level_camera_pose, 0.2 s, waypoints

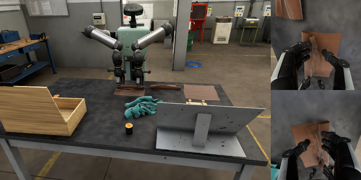R -140 604 1275, 3 99 10, 19 -10 98, 32, tips 0 -26 145, 23 23 146, 0 24 147, -23 23 147. L 15 605 1250, 2 99 10, -18 10 -98, 31, tips 0 25 145, 23 -23 147, 0 -23 147, -23 -23 146. Base. Camera 666, -1 46 89, 100 3 0
R465651569503599510519490598032t500500500i500500500m500500500r500500500 L504651563502599510482510402031t500500500i500500500m500500500r500500500 B500500500

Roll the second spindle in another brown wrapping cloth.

R465650568502600506519494598032m500501500r500501500 L504650562501600506482507402031t500501500m500499500
